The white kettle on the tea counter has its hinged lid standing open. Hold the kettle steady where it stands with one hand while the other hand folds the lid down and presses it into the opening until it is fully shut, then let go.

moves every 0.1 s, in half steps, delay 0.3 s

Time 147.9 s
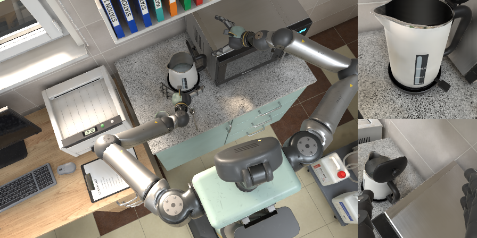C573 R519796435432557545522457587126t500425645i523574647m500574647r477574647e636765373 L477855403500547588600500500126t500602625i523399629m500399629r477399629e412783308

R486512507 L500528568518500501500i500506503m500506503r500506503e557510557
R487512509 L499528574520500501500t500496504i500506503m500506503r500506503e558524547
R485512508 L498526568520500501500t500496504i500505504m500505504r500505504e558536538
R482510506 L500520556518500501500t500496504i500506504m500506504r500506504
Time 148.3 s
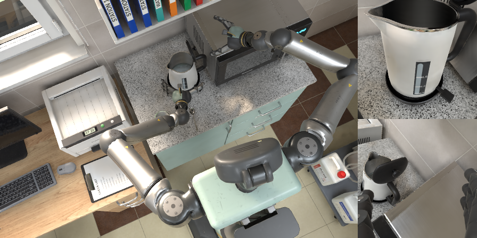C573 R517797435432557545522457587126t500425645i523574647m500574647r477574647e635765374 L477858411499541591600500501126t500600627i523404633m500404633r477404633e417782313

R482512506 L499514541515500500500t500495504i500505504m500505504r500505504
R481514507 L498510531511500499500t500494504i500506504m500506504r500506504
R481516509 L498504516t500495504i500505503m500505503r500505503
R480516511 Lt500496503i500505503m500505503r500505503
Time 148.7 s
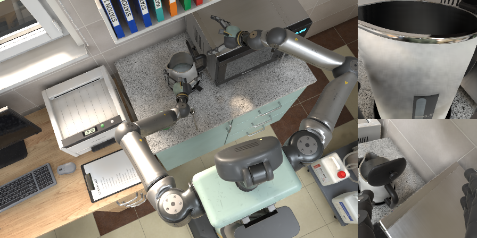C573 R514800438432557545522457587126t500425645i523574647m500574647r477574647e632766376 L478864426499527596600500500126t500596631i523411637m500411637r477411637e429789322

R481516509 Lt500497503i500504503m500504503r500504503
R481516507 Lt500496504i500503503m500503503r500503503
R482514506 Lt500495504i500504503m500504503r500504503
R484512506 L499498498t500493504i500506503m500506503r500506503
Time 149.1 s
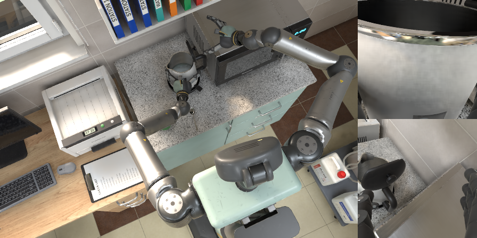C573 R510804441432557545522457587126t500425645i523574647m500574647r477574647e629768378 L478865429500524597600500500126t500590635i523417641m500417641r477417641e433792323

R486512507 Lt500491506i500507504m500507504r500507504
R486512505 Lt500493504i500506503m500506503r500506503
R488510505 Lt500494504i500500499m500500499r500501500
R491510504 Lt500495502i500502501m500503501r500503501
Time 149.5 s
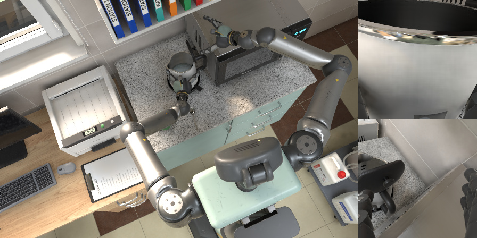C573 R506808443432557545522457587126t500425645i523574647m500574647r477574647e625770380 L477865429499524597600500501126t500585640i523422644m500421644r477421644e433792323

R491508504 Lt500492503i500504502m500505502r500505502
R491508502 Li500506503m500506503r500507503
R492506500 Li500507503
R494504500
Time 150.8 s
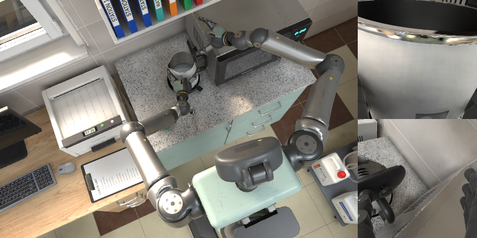C573 R500812445432557545522456587126t500425645i523574647m500574647r477574647e620772383 L478865429499524597600500501126t500578643i523426646m500426646r477425646e433792323

R449532476e455516513 Lt500492504i500505502
R456540478e458520509
R467542483
R478540488
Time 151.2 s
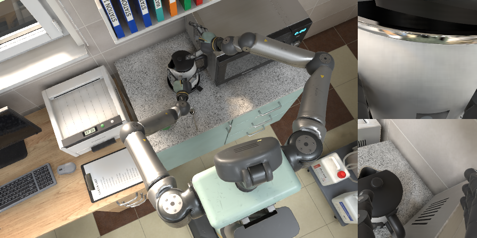C573 R489816441432557545521456587126t500425645i523574647m500574647r477574647e612773386 L478865429499524597600500501126t500578643i523427647m500427647r477426646e433792323

R488534493
R493526496
R497520495
R499516496
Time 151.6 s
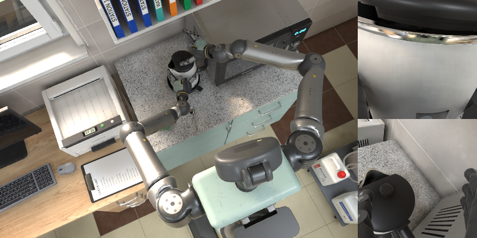C573 R482826438432558545521456587126t500425645i523574647m500574647r477574647e606778387 L478865429500524597600500500126t500578643i523427647m500427646r477426646e433792323

R499516498
R499518498 Lt500492503r500506502
R499522498
hold
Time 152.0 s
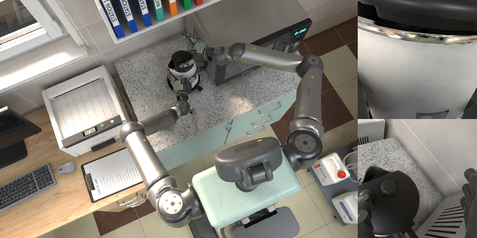C573 R482830438432557545522456587126t500425645i523574647m500574647r477574647e605781387 L478865429500524597600500500126t500578643i523427647m500427647r477426646e432792323

R501514496
hold
Rt500498499
R501510498 Lt500495502i500503501m500503501r500505502
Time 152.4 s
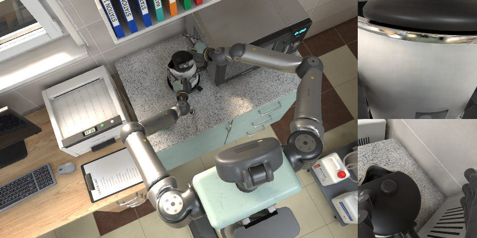C573 R482831438431557544522458588126t500425645i523574647m500574647r477574647e605782386 L477865429499524597600500501126t500577643i523427647m500427647r477426646e433792323

R501498496t500497499 Lt500498501i500501501m500501501r500502501
R503482495 Lt500501500i500499500m500499500r500499500
R506462493e503476503
R509446490t500500499 L500498494i500500499r500499500
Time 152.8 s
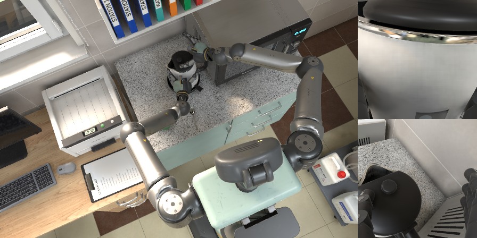C573 R482831438431557544522458588126t500426645i523574647m500574647r477574647e605782386 L477865429499524597600500501126t500578643i523427647m500427647r477426646e433792323

R514442487t500501500 L498494483498500499500t500500501m500499500r500499500
R516442486 L500490471496500501500t500502499i500497498m500497498r500497498
R517444484 L499482456494500500500t500505496i500493496m500494496r500494496
R517452484 L501480442492500500500t500507495i500490494m500491494r500492494
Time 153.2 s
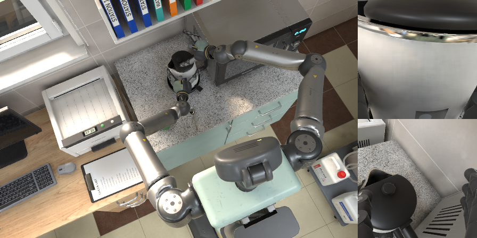C573 R483823437432557545522457587126t500424644i523574647m500574647r477574647e606778387 L478865429499525597600500501126t500580643i523425646m500425646r477424646e432792323

R516456486 L501474428488500499500t500509494i500489493m500489493r500490494e464452486
R516462486 L501470418484500500500t500510493i500488492m500489492r500489493
R513468489 L502468409482500499500t500511492i500487492m500488492r500488492
R509476490e502482499 L502468407480500499500t500511490i500487492m500487492r500488492
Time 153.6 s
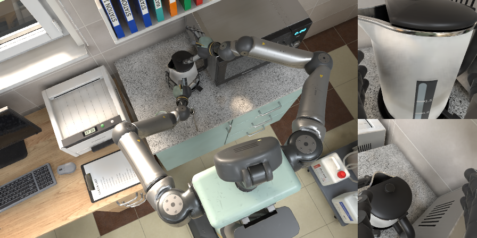C573 R487812434432557546522456587126t500424644i523574647m500574647r477574647e610773386 L478861418499530595600500501126t500585639i523418642m500419642r477418642e427787321

R504486493 L501470418482500499500t500511490i500489493m500488493r500488492
L500476432484502500500m500492495
R501500498 L499482448488500499500
L501488465492500500500
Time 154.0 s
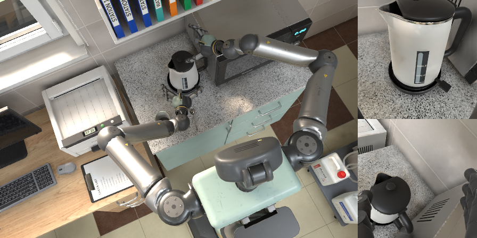C573 R490806432432557546522456587126t500424644i523574647m500574647r477574647e613769385 L478855399499543590600500501126t500596631i523402632m500403632r477404633e416776314

L501494482
L500498492498500499500
hold
hold
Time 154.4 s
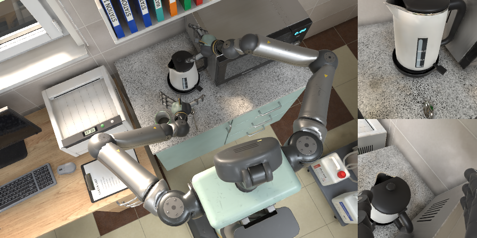C573 R490806432432557545522456587126t500424644i523574647m500574647r477574647e613769385 L478852390499551586600500501126t500602625i523398629m500398629r477399629e410773307

L501498498
hold
hold
hold
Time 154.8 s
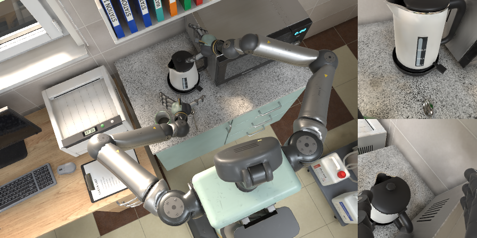C573 R490806432432557545522456587126t500424644i523574647m500574647r477574647e613769385 L478852389500551586600500501126t500602625i523398629m500398629r477399629e409773306

hold
hold
hold
hold
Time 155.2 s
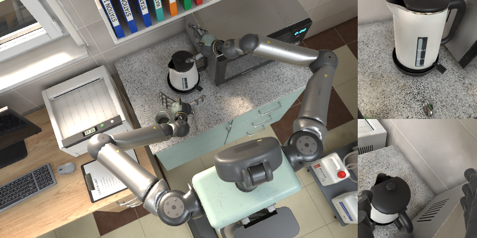C573 R490806432432557545522456587126t500424644i523574647m500574647r477574647e613769385 L478852389499551586600500501126t500602625i523398629m500398629r477399629e409773306

done
